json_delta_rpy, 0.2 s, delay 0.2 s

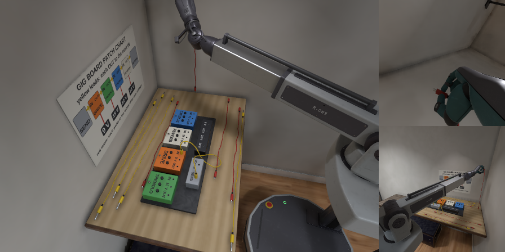R 875 -421 571, 40 -91 -10, 37 6 93, 0, tips 18 38 103, 19 59 104, 7 33 70, -7 28 64, -17 31 57. Base. Camera 468 597 902, 24 -65 -72, -94 -34 -1

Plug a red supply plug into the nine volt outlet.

{"arm": {"position": {"x": -24.4, "y": 13.9, "z": -32.9}, "rotation": {"roll": 0.3, "pitch": 4.2, "yaw": -1.9}, "thumb": {"thumb_x": 0.1, "thumb_y": 1.0, "thumb_z": -0.9}, "index": {"index_x": 0.3, "index_y": -1.0, "index_z": -0.9}}}
